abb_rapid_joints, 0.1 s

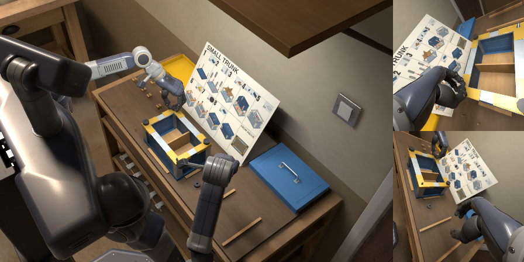R joints 52 37 -56 123 49 -99 -4, 413 -148 218, 0 0 -100, 77 63 0, 34, tips 15 22 124, 23 71 126, 7 72 125, -10 40 66, -21 39 59. L joints 66 65 -83 85 86 -64 -37, 519 264 138, -1 -1 -100, -65 76 0, 10, tips 24 -35 123, 30 -63 126, 5 -58 124, -10 -42 57, -22 -41 52. Torso joints 656. Base. Camera -33 -646 1222, 38 53 -76, 81 -59 0
T_ROB_R: MoveAbsJ [52.0,37.4,-56.0,122.8,49.2,-98.5,-3.5], vmax, fine, tool0;
T_ROB_R: g_MoveTo 33.9;
T_ROB_R: Set_thumb [14.9,22.4,124.1];
T_ROB_R: Set_index [23.5,70.8,125.7];
T_ROB_R: Set_middle [6.8,71.6,125.4];
T_ROB_R: Set_ring [-9.9,40.2,65.8];
T_ROB_R: Set_little [-21.1,39.3,59.3];
T_ROB_L: MoveAbsJ [65.5,64.7,-83.0,84.8,85.8,-63.5,-37.1], vmax, fine, tool0;
T_ROB_L: g_MoveTo 9.8;
T_ROB_L: Set_thumb [23.6,-35.5,122.9];
T_ROB_L: Set_index [30.3,-62.5,126.1];
T_ROB_L: Set_middle [4.9,-58.0,124.3];
T_ROB_L: Set_ring [-9.7,-41.7,56.5];
T_ROB_L: Set_little [-21.7,-41.0,51.7];
Set_torso [655.8];
Set_base [0.0,0.0,0.0];

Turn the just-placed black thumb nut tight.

T_ROB_R: MoveAbsJ [51.9,37.4,-56.0,122.7,49.1,-98.5,-3.5], vmax, fine, tool0;
T_ROB_R: g_MoveTo 34.2;
T_ROB_R: Set_thumb [15.0,22.0,124.9];
T_ROB_R: Set_ring [-10.0,40.2,65.3];
T_ROB_R: Set_little [-21.7,39.3,58.6];
T_ROB_L: MoveAbsJ [65.3,65.0,-82.7,84.4,86.2,-64.0,-37.8], vmax, fine, tool0;
T_ROB_L: g_MoveTo 0.4;
T_ROB_L: Set_thumb [12.6,-65.5,107.9];
T_ROB_L: Set_index [20.3,-39.5,116.1];
T_ROB_L: Set_middle [5.6,-44.6,116.9];
T_ROB_L: Set_ring [-10.7,-42.3,55.8];
T_ROB_L: Set_little [-21.7,-41.9,50.9];
